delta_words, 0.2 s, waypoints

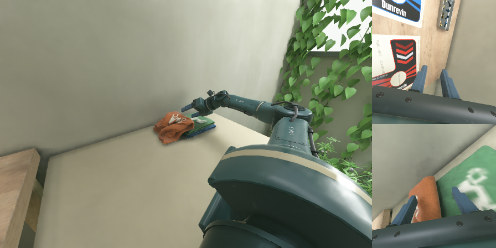R 14 312 714, -76 51 40, 65 61 46, 76. L -547 181 -40, -48 61 63, -29 -79 54, 30. Base. Head -56 28. Camera 403, 0 47 88, 100 0 0

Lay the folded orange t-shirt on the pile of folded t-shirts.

R left 3 down 6 away 2 tipaway 0 close 11 B500500500
